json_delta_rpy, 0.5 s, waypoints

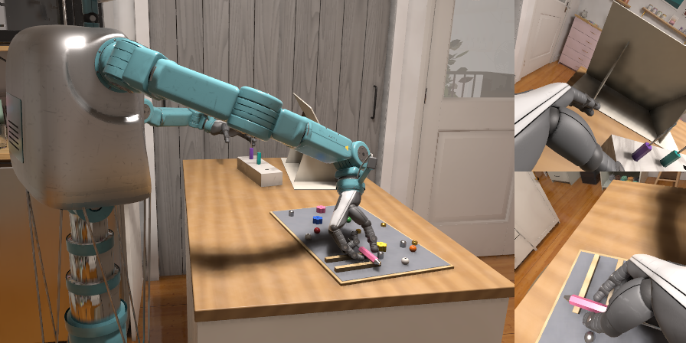R 391 -641 28, 16 -70 -69, -84 27 -47, 10, tips 15 29 124, 16 64 125, 7 44 74. L 635 193 95, -8 -92 -37, -99 4 12, 96, tips 15 12 123, 21 -106 124, 4 -106 125. Base. Camera -360 -1256 463, 57 77 -27, 81 -59 2

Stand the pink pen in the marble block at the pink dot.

{"right": {"position": {"x": 0.3, "y": 0.3, "z": -1.4}, "rotation": {"roll": 0.5, "pitch": 0.1, "yaw": 0.0}, "grip": 0.00, "thumb": {"thumb_x": 0.1, "thumb_y": 9.1, "thumb_z": -0.3}, "index": {"index_x": 0.1, "index_y": -7.7, "index_z": 0.6}, "middle": {"middle_x": -0.1, "middle_y": 0.0, "middle_z": -0.4}}, "left": {"position": {"x": 0.2, "y": 0.0, "z": -0.1}, "thumb": {"thumb_x": 0.0, "thumb_y": -0.1, "thumb_z": 0.0}}, "base": {"forward": -0.2, "left": -0.1, "turn_left": 0.0}}
